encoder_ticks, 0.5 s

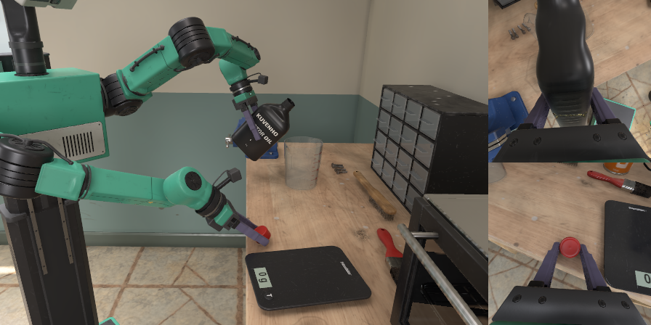R joints 79 -14 -114 66 50 -25 -131, 484 307 18, 34 67 -66, 89 -46 0, 39. L joints 126 16 90 99 -96 -77 86, 229 580 157, 42 16 -90, 40 -92 2, 57. Torso joints 766. Camera 987 -247 491, -66 66 -36, 70 71 1
2945,1888,756,2803,2617,1767,560,39,3481,2233,3067,3176,957,1170,3025,57,766

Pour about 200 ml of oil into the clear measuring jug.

2936,1873,748,2776,2627,1774,551,54,3476,2233,3061,3172,955,1174,3029,47,766
